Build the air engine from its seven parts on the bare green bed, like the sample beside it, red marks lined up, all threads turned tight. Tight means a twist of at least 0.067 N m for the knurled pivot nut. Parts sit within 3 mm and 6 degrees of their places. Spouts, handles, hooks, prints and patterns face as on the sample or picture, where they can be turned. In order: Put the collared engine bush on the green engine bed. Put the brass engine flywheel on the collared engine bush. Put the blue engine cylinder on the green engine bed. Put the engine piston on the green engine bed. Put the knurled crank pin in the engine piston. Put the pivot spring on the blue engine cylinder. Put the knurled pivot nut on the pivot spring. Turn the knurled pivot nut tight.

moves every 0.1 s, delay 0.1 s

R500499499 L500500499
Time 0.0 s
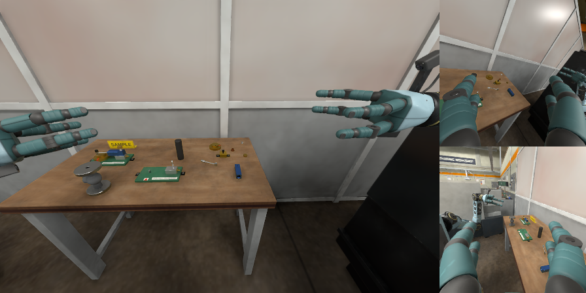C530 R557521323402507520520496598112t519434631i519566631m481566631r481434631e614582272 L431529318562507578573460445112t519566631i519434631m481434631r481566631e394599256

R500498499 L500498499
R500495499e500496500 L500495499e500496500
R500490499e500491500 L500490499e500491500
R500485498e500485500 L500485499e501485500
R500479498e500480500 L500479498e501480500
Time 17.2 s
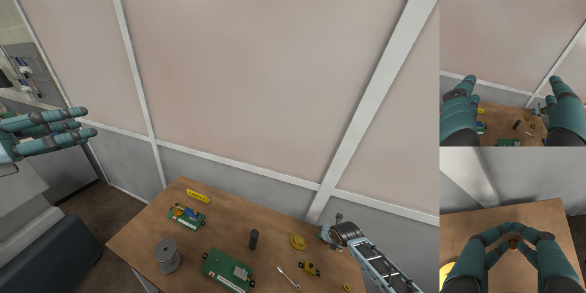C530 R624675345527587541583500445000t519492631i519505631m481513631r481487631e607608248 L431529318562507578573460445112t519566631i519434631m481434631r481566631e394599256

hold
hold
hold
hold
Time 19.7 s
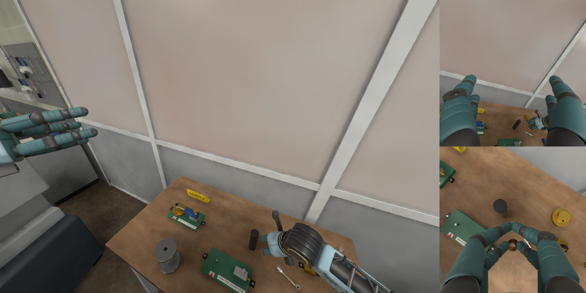C530 R545644322492589544598499518000t519492630i519505630m481513631r481487631e605610248 L431529318562507578574460446112t519566631i519434631m481434631r481566631e394599256

R429511499501481503500
R430515501502482502500e460517522
R432519503502483502500e460514521
R435526505503485502500e460512518
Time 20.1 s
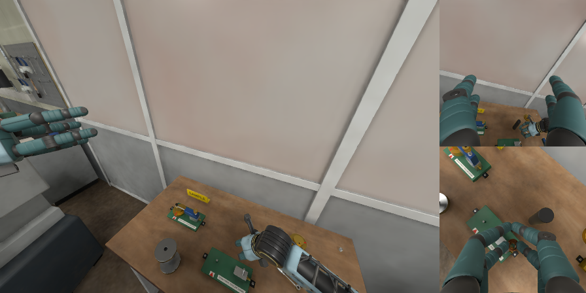C530 R522647322482589542593501538000t519492630i519505630m481513631r481487631e593617255 L431529318562507578574460446112t519566631i519434631m481434631r481566631e394599256

R439532506504487502500e462511514
R449539507504489502500
R461543506503491501500
R476538503502493501500
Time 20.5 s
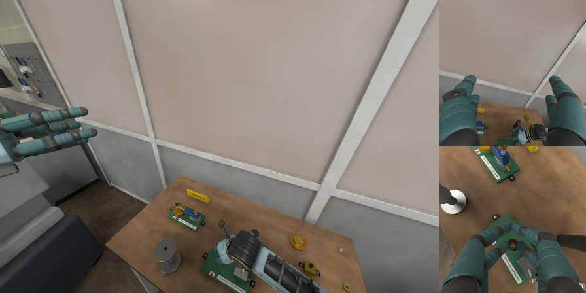C530 R502657324474587542586501551000t519492630i519505630m481513631r481487631e581620260 L431529318562507578573460446112t519566631i519434631m481434631r481566631e394599256

R487530501
R495518500
hold
hold
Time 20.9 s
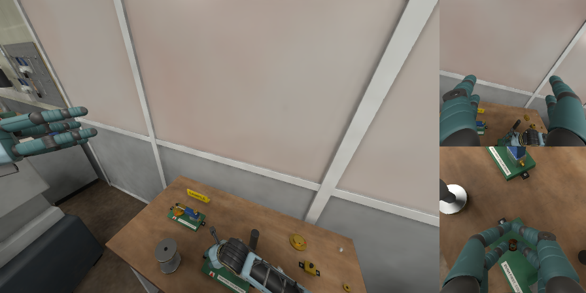C530 R496667325472587541583500556000t519492630i519505630m481513631r481487631e576622260 L431529318562507578573460446112t519566631i519434631m481434631r481566631e394599256

hold
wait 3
R502500499
hold
hold
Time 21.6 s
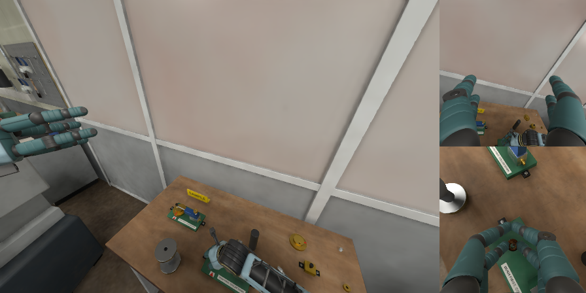C530 R496669325471586541582500557000t519492630i519505630m481513631r481487631e576622260 L431529318562507578573460445112t519566631i519434631m481434631r481566631e394599256

hold
R503501500501500500500
R504503500
R503505500
R502505499501500500500
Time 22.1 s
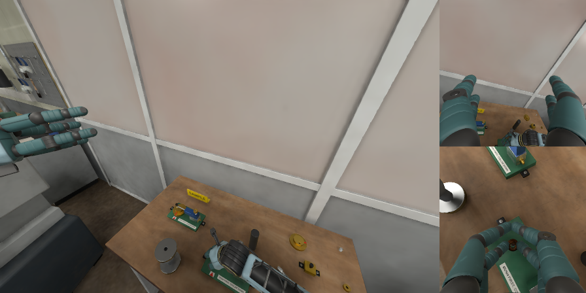C530 R496669325471586542583500557000t519492630i519505630m481513631r481487631e576622260 L431529318562507578573460445112t519566631i519434631m481434631r481566631e394599256

R501505499
R501505499
R501506499
R501508499
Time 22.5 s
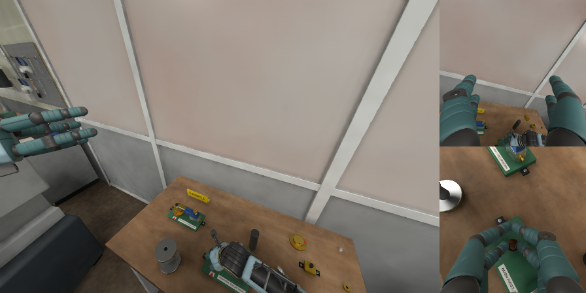C530 R497671325471586542583500557000t519492630i519505630m481513631r481487631e576622259 L431529318562507578573460445112t519566631i519434631m481434631r481566631e394599256

R501509500
R501511500
hold
hold
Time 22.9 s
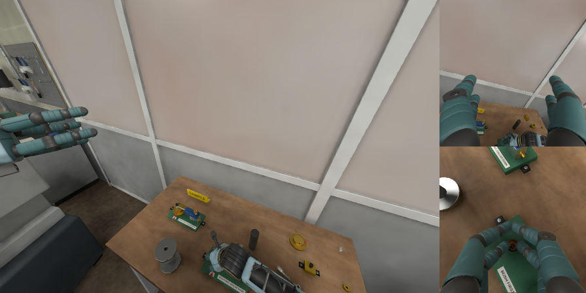C530 R496674325471586543582500557000t519492630i519505630m481513631r481487631e576622259 L431529318562507578573460445112t519566631i519434631m481434631r481566631e394599257

hold
hold
hold
R501500499t500501500i500498499r500504499
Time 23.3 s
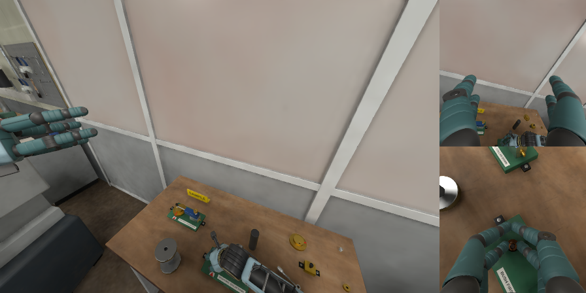C530 R496674325471586543582500557000t519492630i519505630m481513631r481487631e575622259 L431529318562507578573460445112t519566631i519434631m481434631r481566631e394599257

R501496499t500496500i500504500m500499499r500501499
R502489499t500491501i500511501m500503500r500497500
R502483499t500490501i500513501m500504500r500496500e505497504
R502484499t500494500
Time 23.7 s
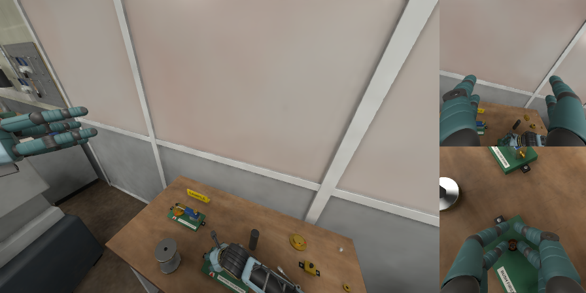C530 R497673325471586542582500557009t519486631i519511631m481515631r481485631e576622259 L431529318562507578573460445112t519566631i519434631m481434631r481566631e394599256

Ri500505500
hold
hold
Ri500499500
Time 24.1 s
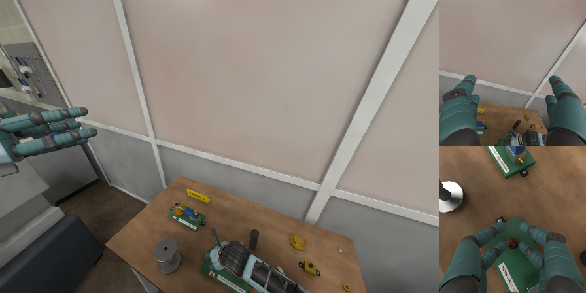C530 R497670325471586543583499557020t519482631i519518631m481517631r481483631e577622260 L431529318562507578573460445112t519566631i519434631m481434631r481566631e394599256

Rt500501500
R500500500497500498500t500504500i500495500m500495500r500505500
R500501501490500493500i500495500
R499502502484500489500t500504500i500494500m500495500r500505500
R498502503480500487500t500504500i500494500m500495500r500505500
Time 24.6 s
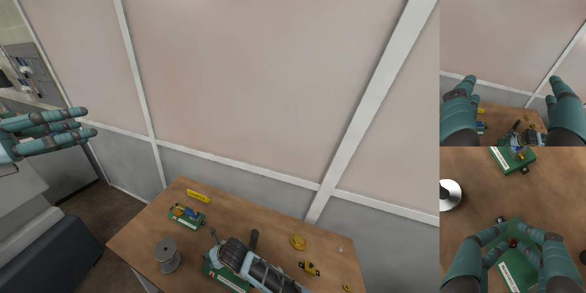C530 R497670325474588540583499557014t519485631i519515631m481514631r481486631e575622261 L431529318562507578573460445112t519566631i519434631m481434631r481566631e394599257

R497502503479500486500t500504500i500494500m500495500r500505500
R498501502478500486500t500504500i500494500m500495500r500505500
R499501501482500488500t500504500i500494500m500495500r500505500
R500501500t500504500m500495500r500505500
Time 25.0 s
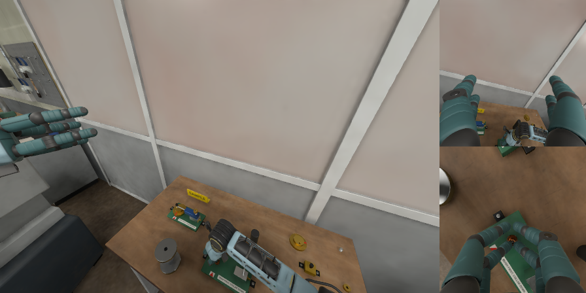C530 R496671326490598516582500557001t519490631i519507631m481508631r481492631e565619270 L431529318562507578573460446112t519566631i519434631m481434631r481566631e394599256

R500503500t500504500
R501505500t500502499i500495498m500495498r500504498
R501507499t500504498i500492496m500492496r500508496
R501509499500500500500i500493497m500493497r500507497
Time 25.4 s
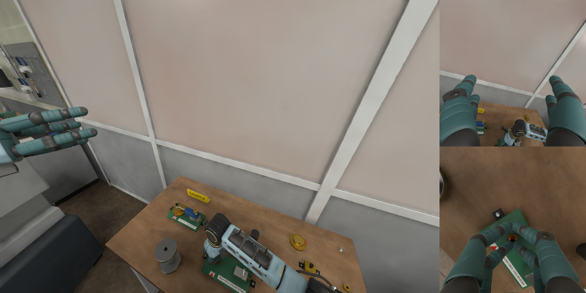C530 R496673326494599509582500557000t519492631i519505632m481506632r481493631e560617273 L431529317562507578573460445112t519566631i519434631m481434631r481566631e394599256

R501511499
R502512500
R502513500i500493497m500493497r500505499
Rt500503499m500493497r500504499
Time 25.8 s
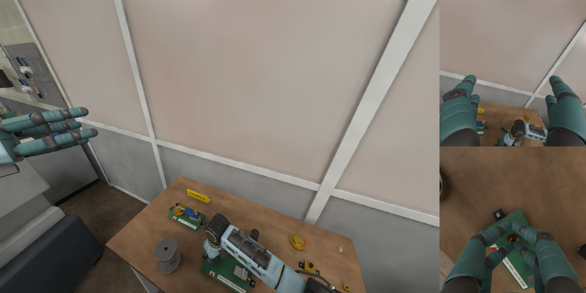C530 R496674326494599508582500557000t519493631i519505631m481507632r481495630e559617274 L431529318562507578573460445112t519566631i519434631m481434631r481566631e394599257

R503511500m500493497
R503507500i500494497
R503504500m500493498
R503501500t500503499m500494498
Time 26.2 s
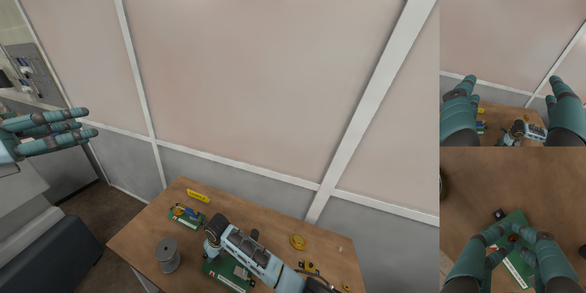C530 R496674327495600508582500557000t519492631i519505631m481507631r481495629e558617275 L431529318562507578573460445112t519566631i519434631m481434631r481566631e394599257

R503500500r500503500
Ri500496498r500503499
Rt500502499
R501501499
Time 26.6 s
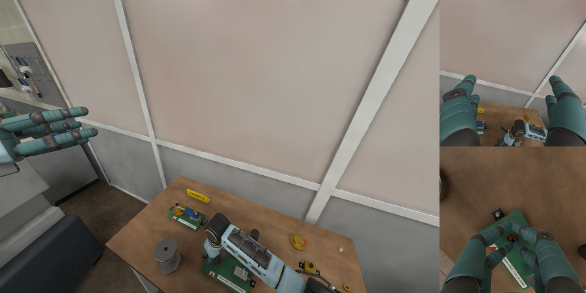C530 R496673326495600508582500557000t519492631i519505631m481507631r481494630e559617274 L431529318562507578573460445112t519566631i519434631m481434631r481566631e394599257

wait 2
R502486499501496500500t500498500i500500499m500500499r500499500e506497505
R503469499502491500500t500481503i500520503m500519503r500480504e511494508
R508451500506481501500t500466502i500541501m500540501r500459502
R515441501510472502500t500460499i500544499m500543499r500456499
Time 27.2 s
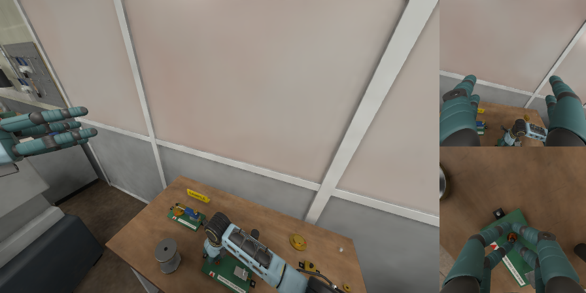C530 R496670326494599509580499560006t519487632i519509632m481510632r481490631e561616274 L431529318562507578573460445112t519566631i519434631m481434631r481566631e394599256

R524440502514466501500r500470497
R531444502517463500500
R537452503520461498500t500496499m500506499
R541460504521461495500
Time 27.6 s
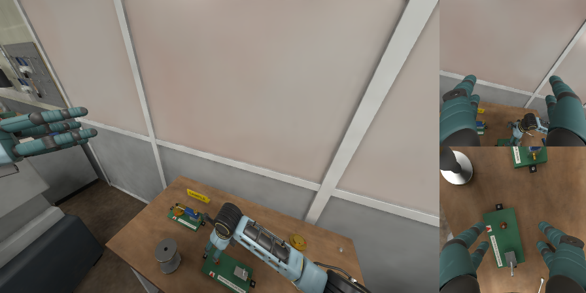C530 R502651327488597520556491582086t519448631i519550631m481551632r481449631e573614277 L431529317562507578573460445112t519566631i519434631m481434631r481566631e394599256

R544467505521461491500i500501500
R545473505520462488500t500501500
R546478505519463485500m500499500r500501500
R546482506517464482500i500499500e548467492
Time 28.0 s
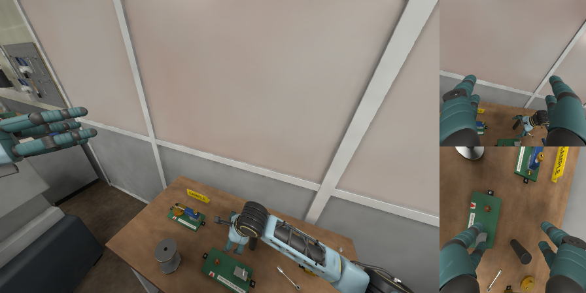C530 R515640329483592536516467593089t519447631i519553631m481553631r481447631e591607275 L431529317562507578573460445112t519566631i519434631m481434631r481566631e394599256

R546486506514464479500
R547489507511464477500
R547492507508464475500
R547494507507465474500
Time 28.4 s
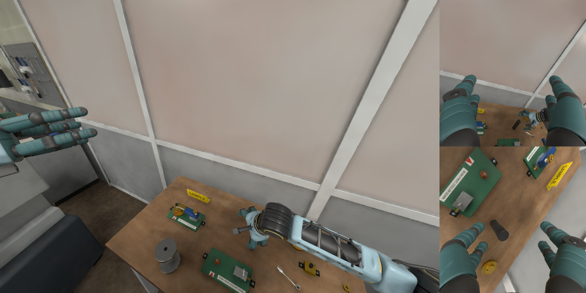C530 R530635332485588545470453583088t519448631i519552631m481552631r481448631e605596272 L431529318562507578573460445112t519566631i519434631m481434631r481566631e394599256

R546497507505465474500
R546499507504465474500
R547501507503464474500
R547503507502464474500
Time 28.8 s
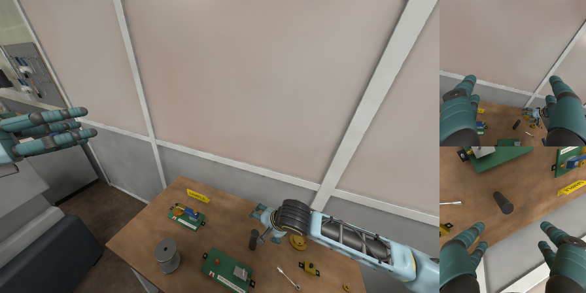C530 R543633334492588547433460562088t519448631i519552631m481552631r481448631e614587269 L431529318562507578573460445112t519566631i519434631m481434631r481566631e394599256

R547506507499464474500
R547508507495464475500
R547511508491464476500
R546514508488463479500
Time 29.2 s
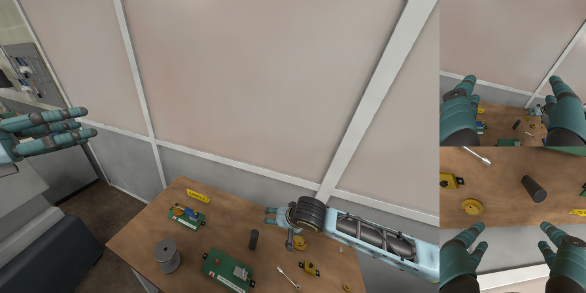C530 R560635337499589545404487524088t519448631i519552631m481552631r481448631e620579264 L431529318562507578573460445112t519566631i519434631m481434631r481566631e394599256

R546518508485463482500
R545522508482463485500
R544528508480462488500
R541534508479462492500
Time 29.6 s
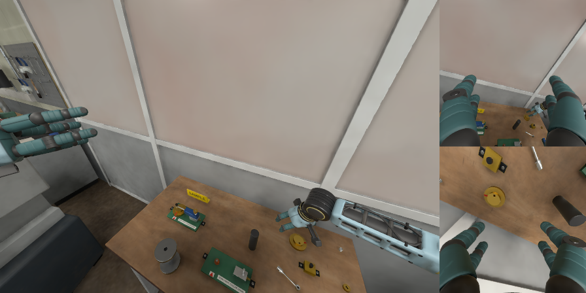C530 R575641340503595531402509483088t519448631i519552631m481552631r481448631e621576264 L431529318562507578573460445112t519566631i519434631m481434631r481566631e394599256

R537544507479461495500
R532551506481463498500
R524553504485468500500
R516550502490474500500
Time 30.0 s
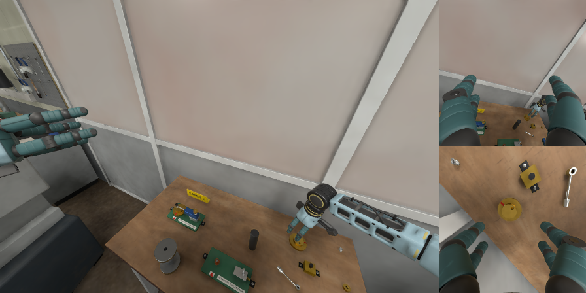C530 R587652342502599512416508446088t519448631i519552631m481552631r481448631e617580269 L431529318562507578574460445112t519566631i519434631m481434631r481566631e394599256

R509539500495483500500
R504528499
R501516499
R500507499501499499500
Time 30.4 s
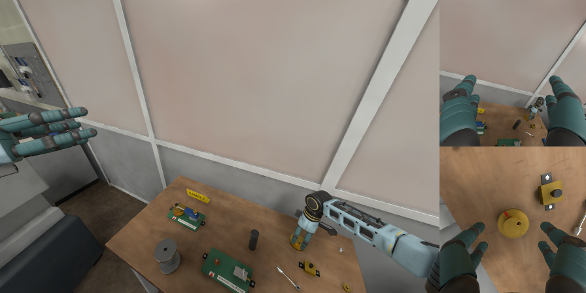C530 R592668343499600500434499425088t519448631i519552631m481552631r481448631e611586273 L431529317562507578574460445112t519566631i519434631m481434631r481566631e394599256

hold
hold
R500500499
hold
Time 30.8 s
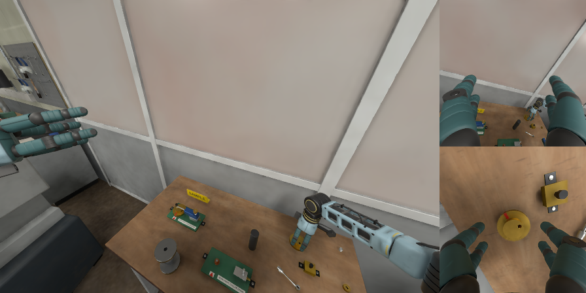C530 R592670343500600500435500424088t519448631i519552631m481552631r481448631e610587274 L431529317562507578573460445112t519566631i519434631m481434631r481566631e394599256

hold
hold
R499499499
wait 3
R499508499t500505500i500495500m500496500r500506500
R498516498500499500500
R498520498t500505500i500495500m500496500r500506500
